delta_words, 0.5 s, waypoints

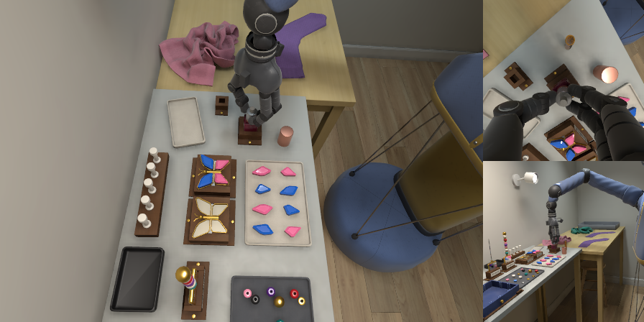R 58 551 452, 0 100 0, 75 0 -66, 14, tips 0 -22 176, 15 16 177, -15 15 177. Camera 637, 5 87 49, 100 -6 0

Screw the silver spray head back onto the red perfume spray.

R right 2 away 1 cw 55 close 14t500526488i500480491m500480491
